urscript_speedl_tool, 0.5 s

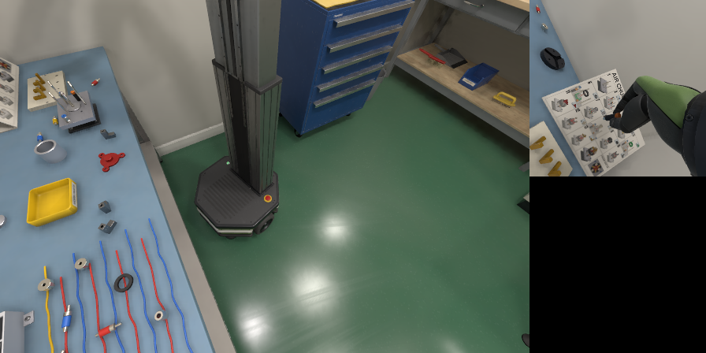R -812 285 691, -56 81 15, -59 -27 -76, 1, tips 16 34 124, 17 56 125, 7 45 63, -10 43 56. Base. Camera 1417, 2 83 55, 100 -2 0

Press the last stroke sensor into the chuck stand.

speedl(in_tool([0.153, 0.014, -0.127, -0.13, 0.25, -0.58]), a=5)
rq_move(255)
set_thumb([0.000, 0.013, -0.007])
set_index([0.001, -0.012, -0.006])
set_middle([0.000, 0.000, 0.000])
set_ring([0.000, 0.000, 0.000])
set_base([0.000, 0.000, 0.000])
